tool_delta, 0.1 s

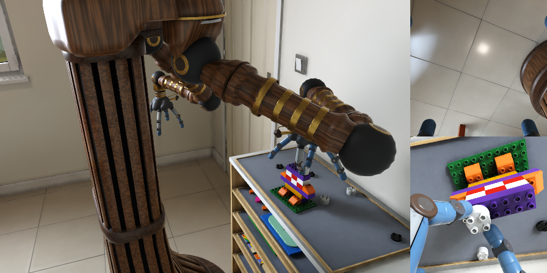R 329 612 1028, -1 100 0, 60 0 80, 28, tips 0 -24 179, 132 0 169, 0 23 179, -132 0 168. L -277 752 1806, 0 100 -1, 99 0 -11, 195, tips 0 110 179, 110 0 179, 0 -110 179, -110 0 179. Base. Camera 767, -2 42 91, 100 4 0

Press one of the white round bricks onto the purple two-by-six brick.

R501500502500500500483t500514493i501500500m501480489r500500501 L500500500500500500500 B500500500
